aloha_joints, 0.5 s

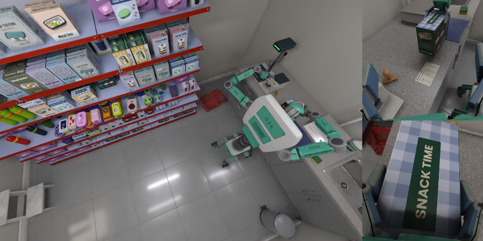R joints 128 14 54 98 9 -25 105, 481 101 172, 0 83 -56, 100 0 0, 92. L joints 135 107 83 116 -34 -69 148, 345 443 304, 48 -84 -25, -84 -52 13, 116. Torso joints 269. Base. Camera -948 -124 1529, 13 37 -92, 93 -36 -1
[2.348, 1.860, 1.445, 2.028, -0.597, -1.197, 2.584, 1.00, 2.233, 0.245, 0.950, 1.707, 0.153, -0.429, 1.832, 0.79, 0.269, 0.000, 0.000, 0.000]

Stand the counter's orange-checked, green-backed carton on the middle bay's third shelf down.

[2.353, 1.857, 1.446, 2.027, -0.598, -1.198, 2.591, 1.00, 2.240, 0.247, 0.950, 1.708, 0.156, -0.434, 1.834, 0.75, 0.320, 0.000, 0.000, 0.000]
